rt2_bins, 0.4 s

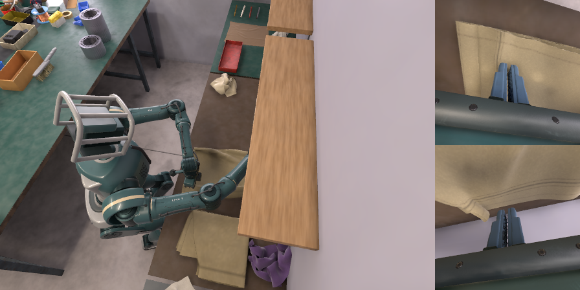R 734 -227 821, 52 -33 -79, 54 84 0, 4. L 323 -113 804, 0 0 -100, 53 85 0, 5. Base. Camera 262 -594 1929, 19 49 -85, 93 -37 0

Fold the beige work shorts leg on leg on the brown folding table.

0 128 128 128 128 128 128 239 128 129 124 128 128 128 238 128 128 128
